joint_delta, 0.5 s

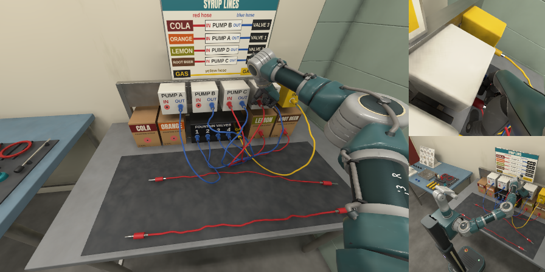R joints 101 36 -96 57 67 -93 112, 713 -326 223, 23 17 -96, 4 -99 -16, 18, tips 16 23 106, 17 68 107, 6 44 71, -10 41 61, -22 40 56. Torso joints 599. Base. Head -6 41. Camera 137 -11 568, 75 -8 -66, -10 -99 0

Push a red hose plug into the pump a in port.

R548626512731516416576499t501502500i500501500m500500504r500499504l501499504 B500500500 E500500
